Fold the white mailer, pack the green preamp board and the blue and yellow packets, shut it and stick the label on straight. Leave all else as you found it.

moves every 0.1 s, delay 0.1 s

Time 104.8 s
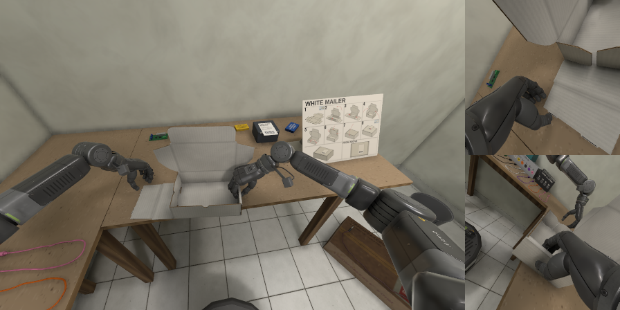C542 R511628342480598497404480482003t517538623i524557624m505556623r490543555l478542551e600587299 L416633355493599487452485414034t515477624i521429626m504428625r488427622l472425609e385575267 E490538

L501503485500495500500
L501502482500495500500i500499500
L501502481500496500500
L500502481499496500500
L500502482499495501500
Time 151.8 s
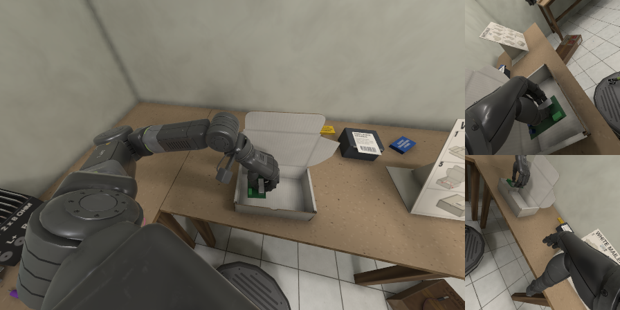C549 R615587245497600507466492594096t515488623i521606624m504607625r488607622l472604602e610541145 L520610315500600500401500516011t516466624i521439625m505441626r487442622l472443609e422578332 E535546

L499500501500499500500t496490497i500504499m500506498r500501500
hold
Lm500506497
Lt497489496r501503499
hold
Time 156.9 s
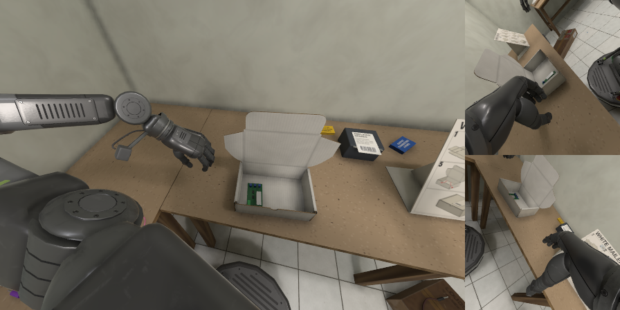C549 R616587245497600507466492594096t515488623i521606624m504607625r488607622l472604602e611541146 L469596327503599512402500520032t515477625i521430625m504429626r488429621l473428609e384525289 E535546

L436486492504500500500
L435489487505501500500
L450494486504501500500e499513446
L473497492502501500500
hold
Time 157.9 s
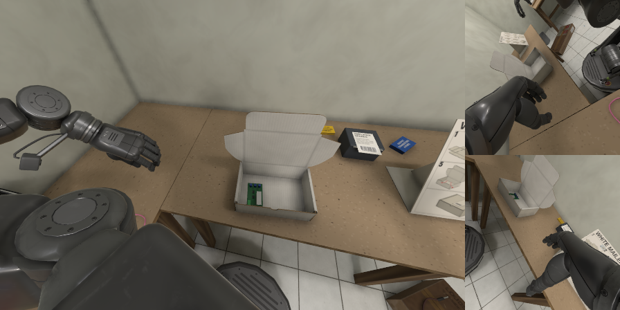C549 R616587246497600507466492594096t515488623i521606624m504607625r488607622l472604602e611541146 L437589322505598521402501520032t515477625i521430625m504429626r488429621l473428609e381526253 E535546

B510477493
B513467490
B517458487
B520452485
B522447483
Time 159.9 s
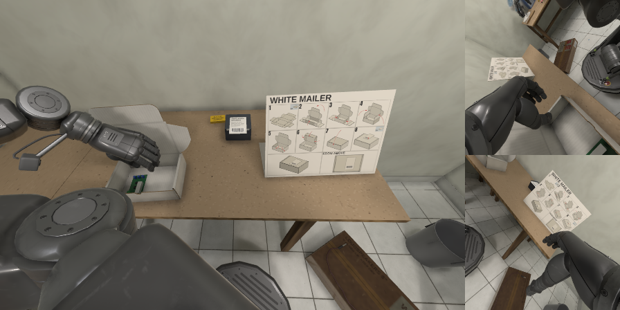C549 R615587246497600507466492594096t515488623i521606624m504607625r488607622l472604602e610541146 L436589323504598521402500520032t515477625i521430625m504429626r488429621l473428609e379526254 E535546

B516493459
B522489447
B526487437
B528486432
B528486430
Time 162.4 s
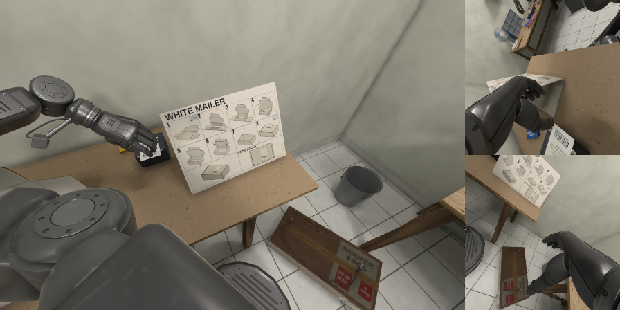C549 R616587246497600507466492594096t515488623i521606624m504607625r488607622l472604602e611541146 L425592342508597524403501526062t515492625i521414626m504414626r487414622l472411609e379532268 E535546

L488510563503505500500m500493499l500492497
L499511566503505500500r500497500l499493497
L512512564503504500500l499495498
L521512562503504500500
L528514559503504500500
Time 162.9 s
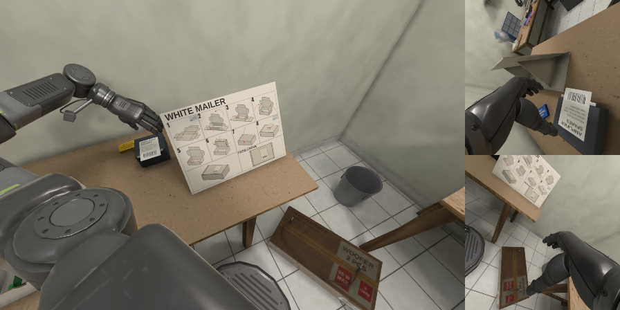C549 R616587245497600507466492594096t515488623i521606624m504607625r488607622l472604602e611541145 L420597373511596527406502534089t515506625i521401626m504402625r487401622l473403606e384542297 E535546

L534516557503503500500
L540520550503503500500
L545523543
L550527536502502501500
L550527530502501501500
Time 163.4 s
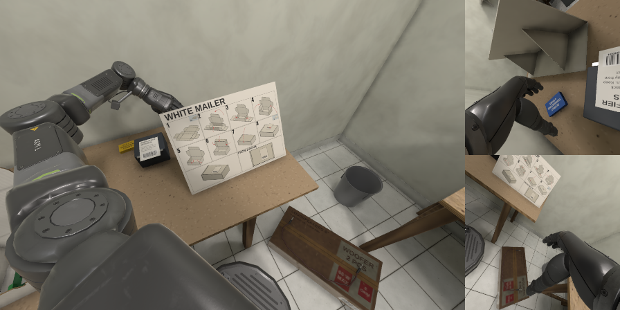C550 R616587245497600507466492594096t515488623i521606624m504607625r488607622l472604602e611541145 L437607399514595530408501539089t515506625i521401626m504402625r487401622l472401605e402554323 E535546

L534518517502501500500
hold
L501499500
hold
hold
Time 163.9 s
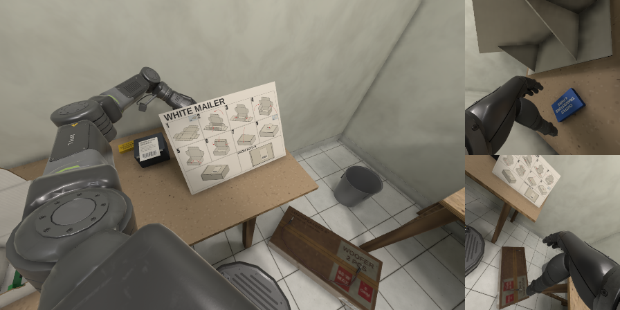C550 R616587245497600507466492594096t515488623i521606624m504607625r488607622l472604602e610541145 L450614407514594531408500540089t515506625i521401626m504402625r487401622l472401605e412559331 E535546

hold
hold
hold
L501499499
hold
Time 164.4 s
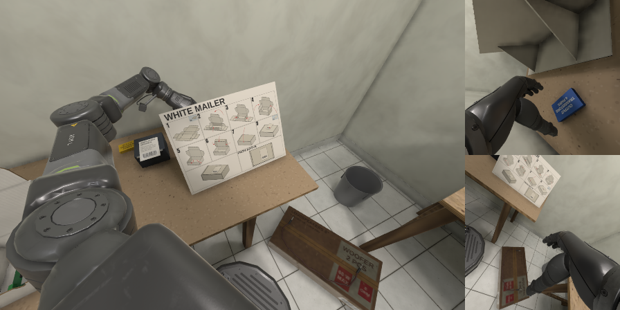C550 R616587245497600507466492594096t515488623i521606624m504607625r488607622l472604602e611541145 L450614407514594531408500540089t515506625i521401626m504402625r487401622l472401605e412559331 E535546

hold
hold
L500514499
L500528499
L500537499
L501533499
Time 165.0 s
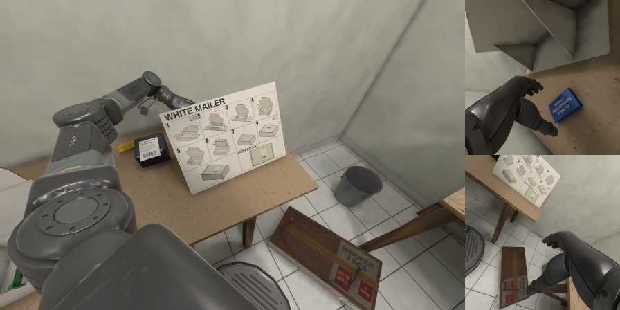C550 R616587245497600507466492594096t515488623i521606624m504607625r488607622l472604602e611541145 L450620407514594531408500540089t515506625i521401626m504402625r487401622l472401605e413561331 E535546

L500522499
hold
hold
hold
hold
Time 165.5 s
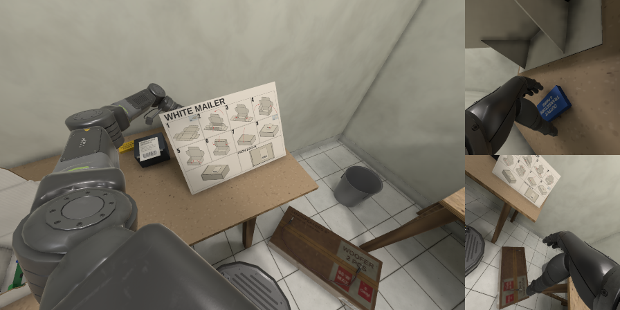C550 R616587245497600507466492594096t515488623i521606624m504607625r488607622l472604602e611541145 L450629407514594531408500540089t515506625i521401626m504402625r487401622l472401605e415564332 E535546

L500507500i500502499m500503500r500503500l500502501
L501515500t500497499i500504499m500505500r500505500l500504502
L501513500i500504500m500506501r500505500
L501505500t500497499i500506500m500505500r500505500l500504502
Lt500495500i500507500m500505500r500505500l500504502
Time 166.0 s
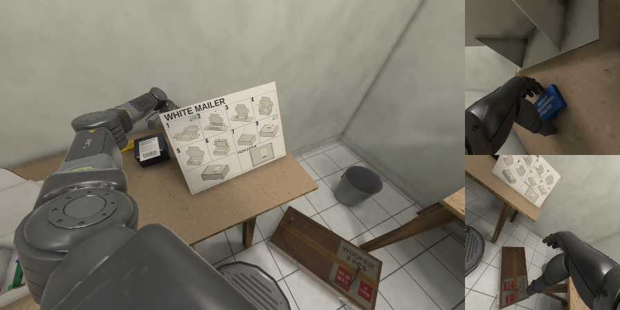C550 R616587245497600507466492594096t515488623i521606624m504607625r488607622l472604602e611541145 L450633407514594531408500540081t515502624i521405625m504407625r487406622l472405607e416566332 E535546

Lt500494500m500505500r500505500l500504502
Lt500494500i500506500m500505500r500505500l500505501
Lt500495500i500507500m500505500r500505500l500505501
Lt500494500m500505500r500505500l500505500
Lt500494500i500506500m500505500r500505500l500505500
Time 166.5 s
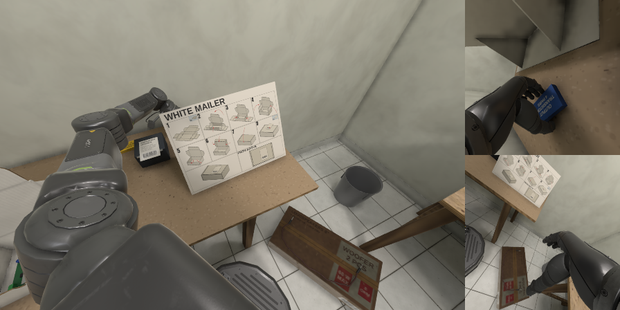C550 R616587245497600507466492594096t515488623i521606624m504607625r488607622l472604602e611541145 L451633407514594531408500540065t515495624i521415625m504415625r488414622l472413609e416566332 E535546

Lt500495500i500506500m500505500r500505500l500504500
Lt500495500i500506500m500505500r500505500l500505500
Lt500495500i500505500m500505500r500505500l500505500
Lt500500501i500505500m500505500r500505500l500505500
Lt500497500i500501500m500501500r500505500
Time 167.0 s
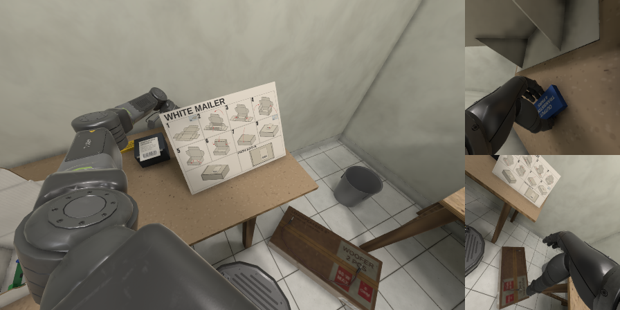C550 R616587245497600507466492594096t515488623i521606624m504607625r488607622l472604602e611541145 L451633407514594531408500540052t515489624i521421625m504421626r488422622l472421609e416566332 E535546

Lt500490499i500503500m500501499l500502500
Lt501483498i500505500m500501499
L500490500i500506499m500503499
L501473500t501485498i500509499m500506499r500502500l500502500e492485499
L500457500i500510499m500507499
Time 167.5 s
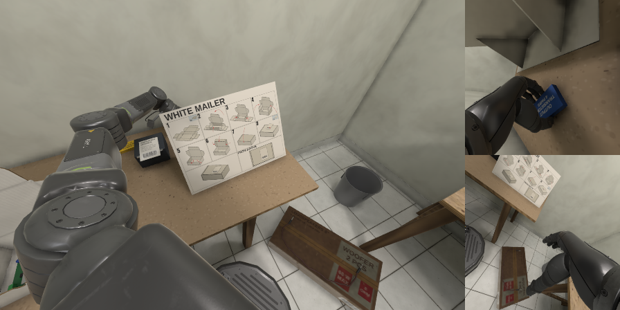C550 R616587245497600507466492594096t515488623i521606624m504607625r488607622l472604602e611541145 L450631407514594531408500540050t515486624i521421625m504421625r488426622l472424609e416566332 E535546

L498450498500499500500
L489451493r500502499
L477454486499499500500
L465458478499498500500
L457464471499497500500
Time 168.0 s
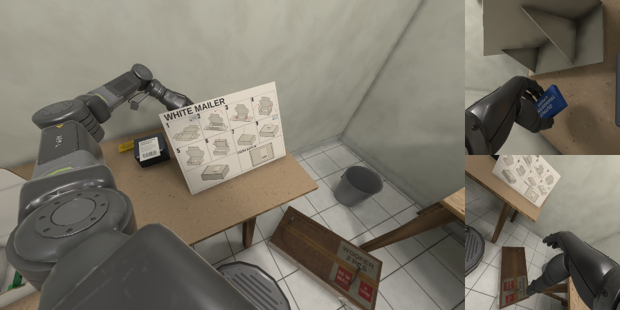C550 R616587245497600507466492594096t515488623i521606624m504607625r488607622l472604602e610541145 L444608403513594531408500539050t516487624i521422625m504422625r488427621l472425609e407556327 E535546

L455470464499497500500
L458475456498497501500
L465480449498497501500
L471485443498497500500e468478444
L479489439498497500500e472482439
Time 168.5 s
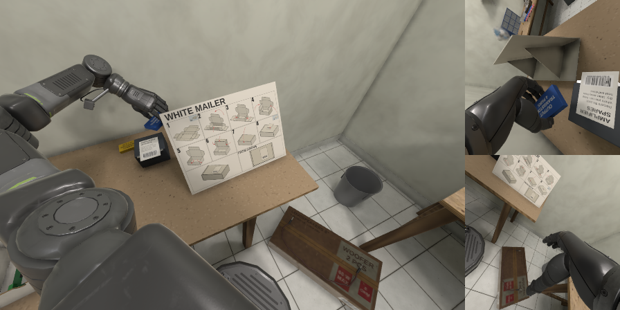C550 R616587245497600507466492594096t515488623i521606624m504607625r488607622l472604602e611541145 L424595382510595530406500534050t516487624i521422625m504422625r488427621l472426609e389545307 E535546

L488490437498496500500e478482438
L499491436498496500500
L513492437497496500500
L526493440497496501500
L535494444497495501500
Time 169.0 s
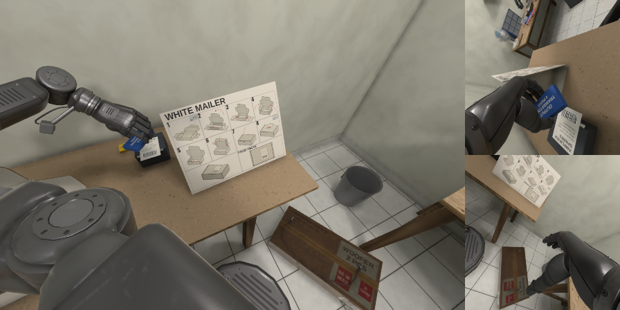C549 R616587245497600507466492594096t515488623i521606624m504607625r488607622l472604602e611541146 L422591351508596528404500527050t516487624i521422625m504422625r488427621l472426609e379536277 E535546

L540495447498496500500
L542496448498496500500t499485498r500501500
L534496460498497500500
L518498480
L506499495
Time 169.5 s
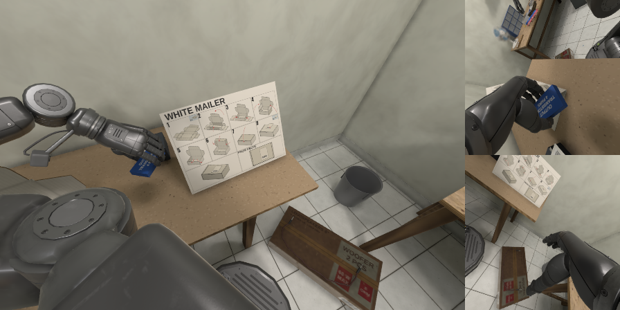C549 R616587246497600507466492594096t515488623i521606624m504607625r488607622l472604602e611541146 L439589326504597526402499520049t515487624i521422625m504422625r488426621l472426609e379529256 E535546

L500500502
hold
hold
hold
B499501503
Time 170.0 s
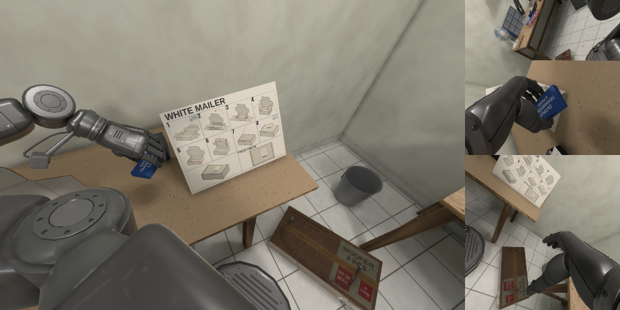C549 R616587245497600507466492594096t515488623i521606624m504607625r488607622l472604602e611541146 L439589326505597525402500520049t515487624i521422625m504422625r488426621l472426609e380529255 E535546

B496502511
B492504523
B488507535
B485509546
B481510555
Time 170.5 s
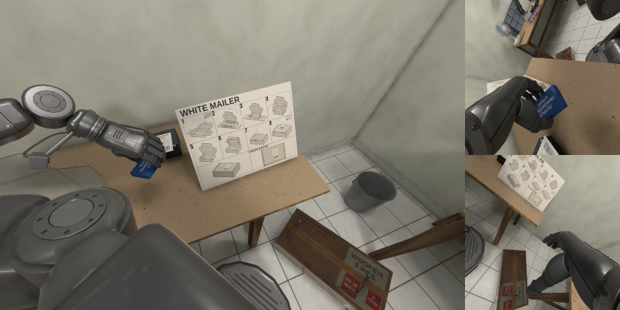C549 R615587245497600507466492594096t515488623i521606624m504607625r488607622l472604602e610541144 L439589326505597525402500520049t515487624i521422625m504422625r487426621l472426609e380529257 E535546

B478512564
B476513571
B475513575
B474514576
Lt501485498r500501500 B473514576
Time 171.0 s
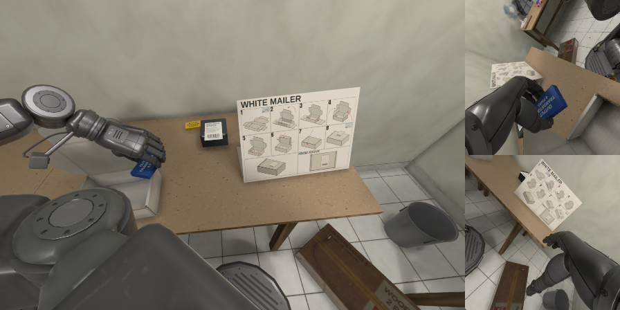C550 R616587245497600507466492594096t515488623i521606624m504607625r488607622l472604602e610541143 L439589326505597525402500520049t515487624i521422625m504422625r487426621l472426609e382529259 E535546

B474513575
B475513572
L502499500 B477512567
B480511560
B483509551
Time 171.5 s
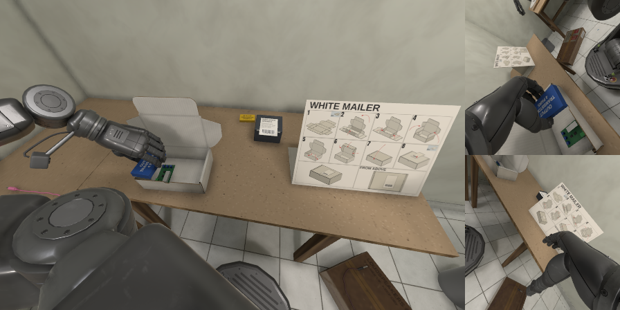C549 R616587245497600507466492594096t515488623i521606624m504607625r488607622l472604602e611541144 L439589326505597525402500520050t515487624i521422625m504422625r488427621l472426609e382529259 E535546

B486508540
B490506530
B494503518
hold
hold
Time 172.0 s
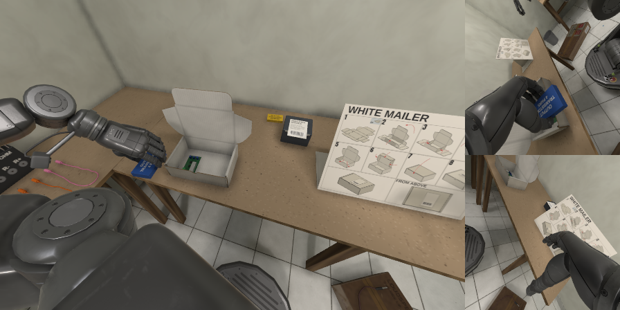C549 R616587246497600507466492594096t515488623i521606624m504607625r488607622l472604602e612541146 L439589326505597525402500520050t515487624i521422625m504422625r488427621l472426609e380529256 E535546

hold
hold
hold
L519509514501501500500
L539519528502501499500
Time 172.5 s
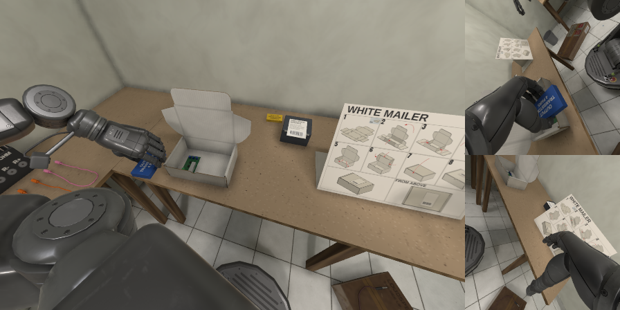C549 R616587245497600507466492594096t515488623i521606624m504607625r488607622l472604602e611541146 L439589326505597525402500520050t515487624i521422625m504422625r488427621l472426609e380529255 E535546

L551525537503502499500
L552525538503502499500
L551524536504502499500
L550524534504501499500
L547527532504501499500
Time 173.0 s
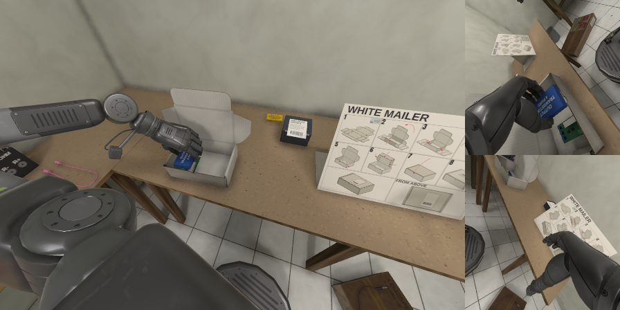C550 R616587245497600507466492594096t515488623i521606624m504607625r488607622l472604602e611541145 L464602343507595530403500524050t515487624i521422625m504422625r487427621l472426609e381534286 E535546

L542532529503501499500
L527538519
L513542510
L504544503501500500500
L501541501
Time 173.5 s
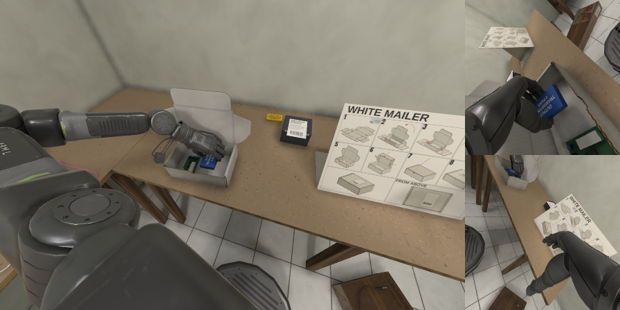C550 R616587245497600507466492594096t515488623i521606624m504607625r488607622l472604602e610541145 L478620353508594532403500525050t515487624i521422625m504422625r487427621l472426609e389545308 E535546

L500531500
L500522500
L500511500
hold
hold
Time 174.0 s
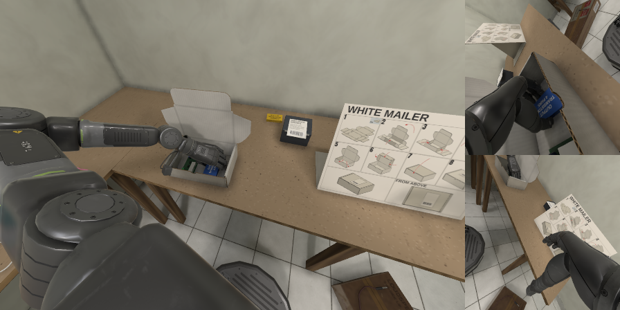C550 R616587245497600507466492594096t515488623i521606624m504607625r488607622l472604602e610541145 L478632353508594533403500525050t515487624i521422625m504422625r487427621l472426609e392549313 E535546

L500500501t501488499i499507499m500504499
Lt500495500i500503500m500502500
Lt500501500i500499500m500499500r500499500
Lt500501500r500498500l500498500
Lt500501500i500498500m500498500r500497500l500497500
Lt500502500i500497500m500497500r500497500l500497500
Lt500504500i500494500m500494500r500494500l500494500
Lt500507500i500489500m500492500r500487500l500487500
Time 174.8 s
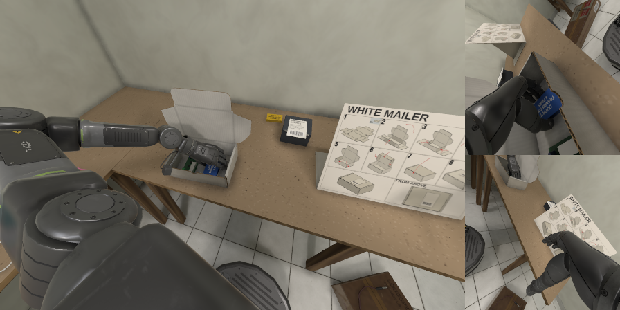C550 R616587245497600507466492594096t515488623i521606624m504607625r488607622l472604602e611541145 L478632353508594533403500525055t515490624i521420625m504419626r487424621l472423609e392549313 E535546

Lt500505500i500489500
Li500495500l501494499
Li500501500l501498499
Lr500499500
L501498500
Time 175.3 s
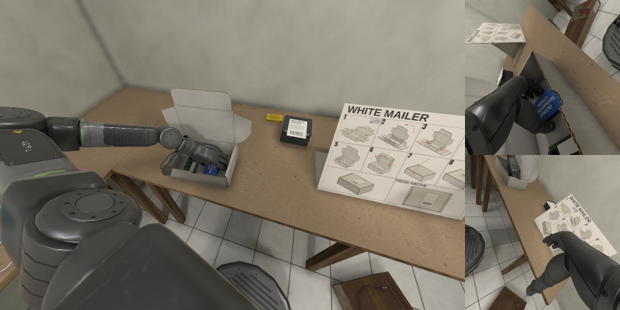C550 R616587245497600507466492594096t515488623i521606624m504607625r488607622l472604602e610541145 L478632353508594533403500525070t515496624i521410626m504412626r487411621l473412609e392549313 E535546

L500490500t500499500l499497499
L500478500
L500464501
L501454500
L498449498
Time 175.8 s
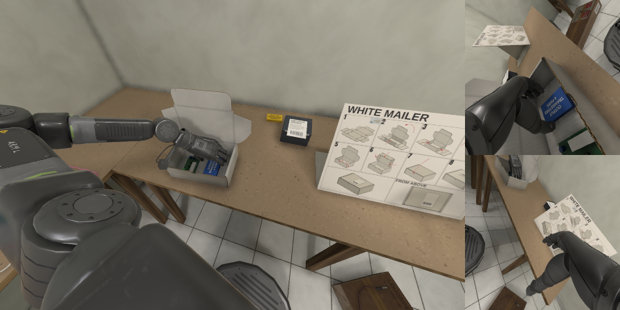C550 R616587245497600507466492594096t515488623i521606624m504607625r488607622l472604602e611541145 L478622353508594533403500525069t515495624i521411626m504412626r487411622l473412609e391546310 E535546

L494448494500499500500
L485450486500498500500
L479455479500497500500e483480460
L483471483
hold
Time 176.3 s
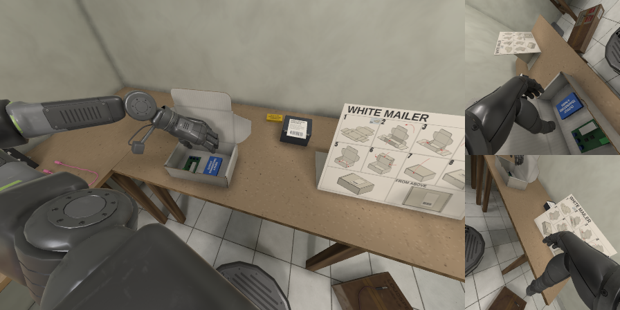C549 R616587245497600507466492594096t515488623i521606624m504607625r488607622l472604602e611541145 L471598347507594534402500522069t515495624i521411626m504412626r487411622l473412609e384537297 E535546

L499499501
hold
hold
hold
hold
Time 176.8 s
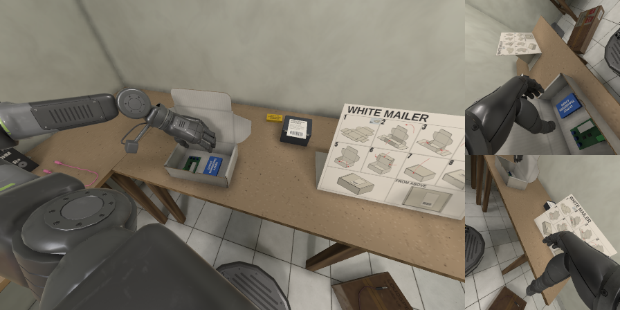C550 R616587245497600507466492594096t515488623i521606624m504607625r488607622l472604602e611541145 L470597346507594533402500522069t515495624i521411626m504412626r487411622l473412609e383536294 E535546

B501503506
B503509517
B505516530
B507522541
B508528552
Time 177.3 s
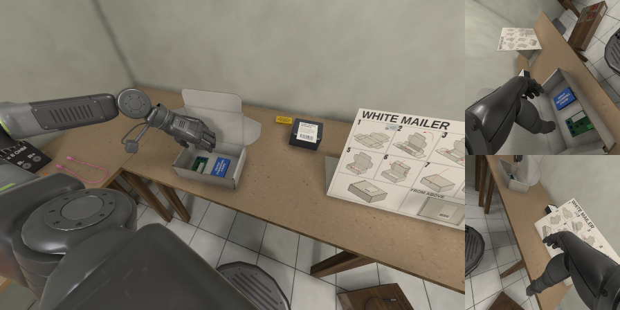C549 R615587246497600507467492594096t515488623i521606624m504607625r488607622l472604602e609541144 L470597347507594534402500522069t515495624i521411626m504412626r487411622l473412609e384536296 E535546

B509533561
B509537568
B510539574
B510541576
B511541577
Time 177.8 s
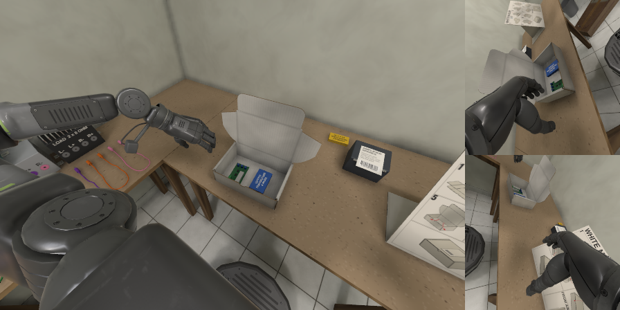C549 R616587245497600507466492594096t515488623i521606624m504607625r488607622l472604602e609541140 L470597346507594534402500522069t515495624i521411626m504412626r487411622l473412609e386536295 E535546

B510540574
B510537570
B509534564
B508529555
B506524545
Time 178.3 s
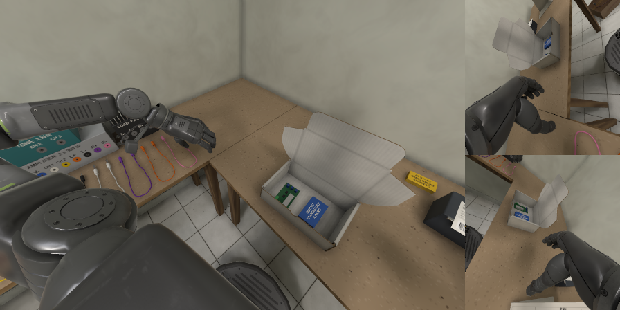C550 R616587245497600507466493594096t515488623i521606624m504607625r488607622l472604602e610541141 L471597346508594533402500522069t515495624i521411626m504412626r487411622l473412609e386536294 E535546

B505518534
B504511521
hold
hold
L502499499
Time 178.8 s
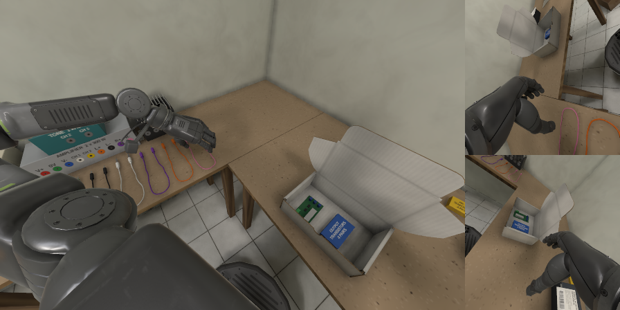C550 R616587245497600507466493594096t515488623i521606624m504607625r488607622l472604602e611541145 L471597346508594533402500522069t515495624i521411626m504412626r487411622l473412609e384536293 E535546

hold
hold
hold
hold
R501500501
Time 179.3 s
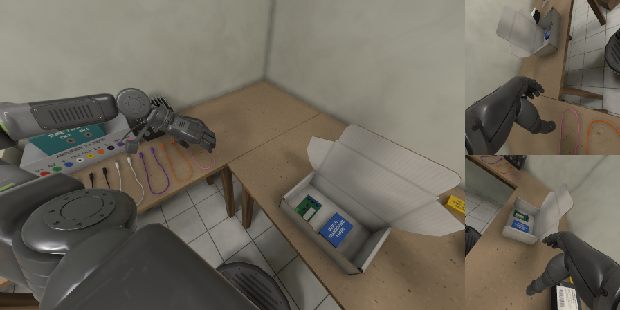C550 R616587245497600507466492594096t515488623i521606624m504607625r488607622l472604602e611541145 L470597346507594534402500522069t515495624i521411626m504412626r487411622l473412609e383536294 E535546

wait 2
E493500
E472500
E440500
E406501
E378501
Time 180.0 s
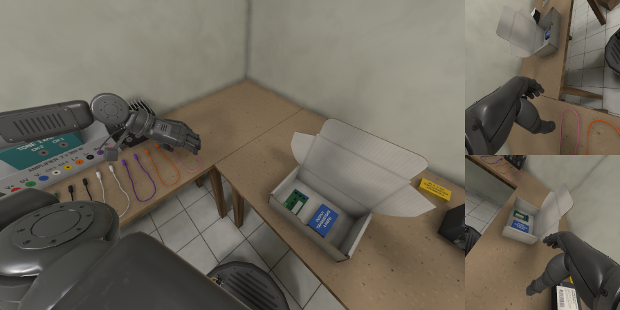C550 R612587262496600507453492588096t515488623i521606624m504607625r488607622l472604602e622541162 L454597340502594534400500507069t515495624i521411626m504412626r487411622l473412609e375536276 E527546

E361502
E356501
E365501
E386501
E417501
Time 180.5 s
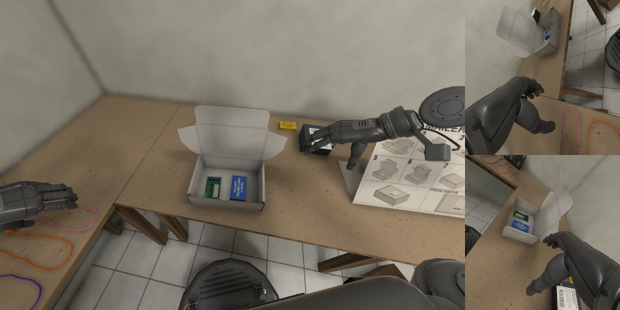C551 R564586326493600502407492535096t515488623i521606624m504607625r488607622l472604602e637540258 L393596280479594527421500439069t515495624i521411626m504412626r487411622l473412609e377536180 E485546

hold
hold
hold
hold
hold
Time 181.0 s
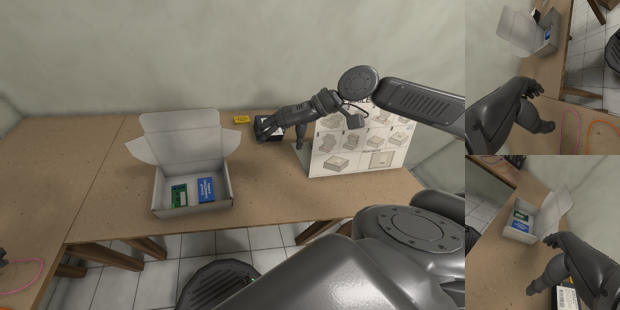C550 R541586338492600501401492513096t515488623i521606624m504607625r488607622l472604602e628540287 L385596255474594522436500423069t515495624i521411626m504412626r487411622l473412609e391536153 E473546

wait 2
R493507525499510499500t500504501i500492501m500496500r500496500l500497502
R487515549499520499500t500505501i500491501m500495500r500495500
R483520564499525499500t500508501m500494500l500497502
R482520565499525499500t500506500m500494500r500496500l500496502
R482520564499526499500t500503500i500499500m500499500r500495500l501496502
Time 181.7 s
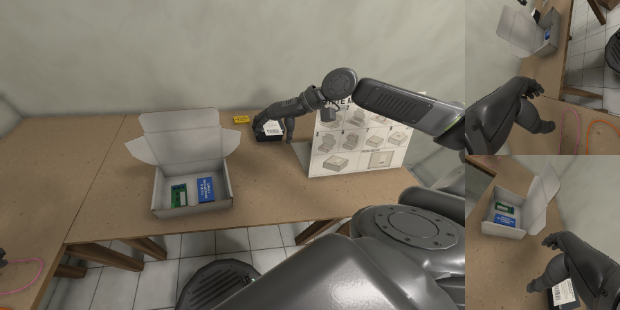C550 R538591353494600501406494534091t515493624i521597625m504602625r488602622l472601604e623547298 L385596255474594522436500423069t515495624i521411626m504412626r487411622l473412609e391536153 E473546

R483519563500526499500t500506501i500497501m500498500
R483518563500526498500t500501500i500500501m500498500
R483519564500526498500i500501500e460524536
R483519564500526498500e457519534
R483519564500526498500
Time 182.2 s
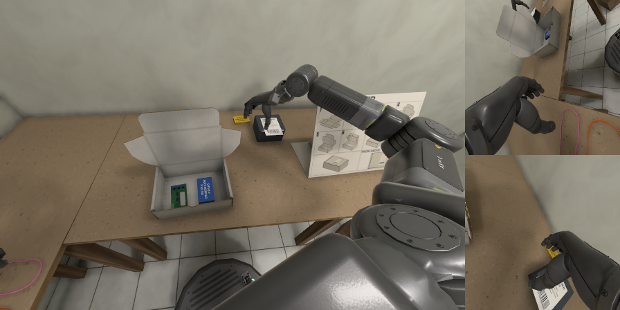C550 R529601384496600500430497571083t515498624i521596626m504597625r488597622l473597606e607563317 L385596255474594522436500423069t515495624i521411626m504412626r487411622l473412609e392536153 E473546

R483519564500526498500
R483520563500526498500
R484518560500524499500
R485517557501523499500
R490511540501516498500
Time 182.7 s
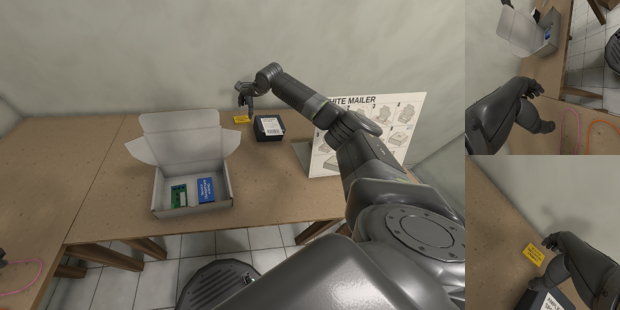C550 R521611415499600499466500594084t515498624i521597625m504597625r488597622l473597606e580569332 L385597255474594522436500423069t515495624i521411626m504412626r487411622l473412609e392536153 E473546

R495505518501508499500
hold
hold
hold
hold
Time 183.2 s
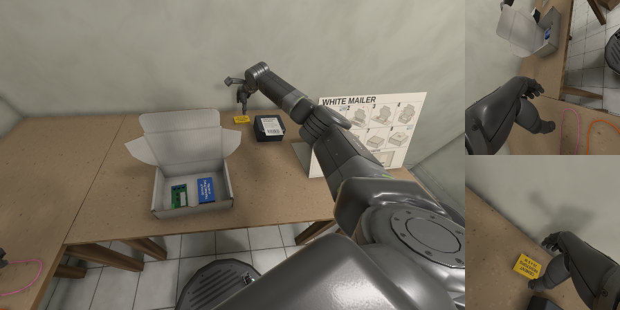C550 R519614425500600500480500598084t515498624i521597625m504597625r488597622l473597606e566569335 L385597255474594522436500423069t515495624i521411626m504412626r487411622l473412609e392536153 E473546

R501514500
R502528499
R502537498
R501533499500501500500e497510497
R501521499
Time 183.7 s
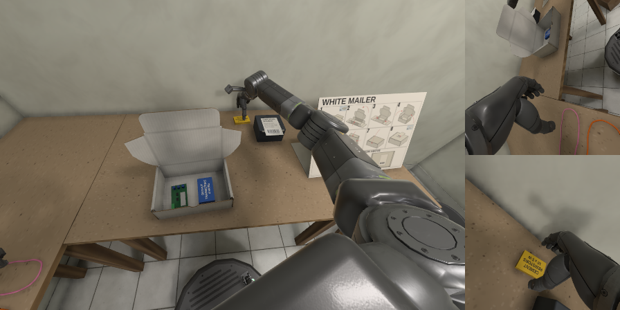C550 R519623425500600500480500598084t515498624i521597625m504597625r488597622l473597606e566573334 L385597255474594522436500423069t515495624i521411626m504412626r487411622l473412609e392536153 E473546

hold
R501500499
hold
hold
hold
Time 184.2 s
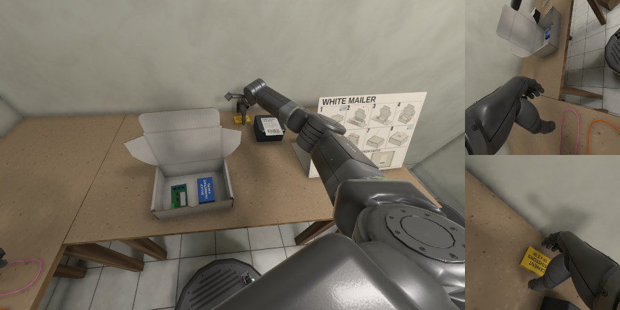C550 R519629425500600500481500598084t515498624i521597625m504597625r488597622l473597606e565574334 L385596255474594522436500423069t515495624i521411626m504412626r487411622l473412609e392536153 E473546

hold
R501498501
hold
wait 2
R500508499t500504500i500497500m500497500r500498500l500498501
R500515499t500506500i500495500m500495500r500496500l500496502
